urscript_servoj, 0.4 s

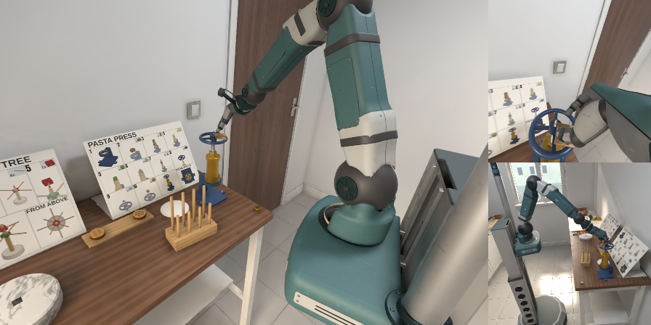R joints 31 20 115 -3 43, 584 -279 1192, 47 19 -86, 43 -90 4, 18, tips 15 24 124, 16 70 126, 6 44 74. Torso joints 792. Base. Camera 78 519 1528, 39 -80 -45, -88 -47 8
servoj([0.5474, 0.3426, 2.0061, -0.0504, 0.7477])
rq_move(206)
set_thumb([0.015, 0.024, 0.124])
set_index([0.016, 0.070, 0.126])
set_middle([0.006, 0.044, 0.074])
set_torso([0.792])
set_base([0.000, 0.000, 0.0000])

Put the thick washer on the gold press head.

servoj([0.5465, 0.3565, 1.9191, 0.1316, 0.5043])
rq_move(208)
set_index([0.015, 0.071, 0.126])
set_base([0.000, 0.000, 0.0004])
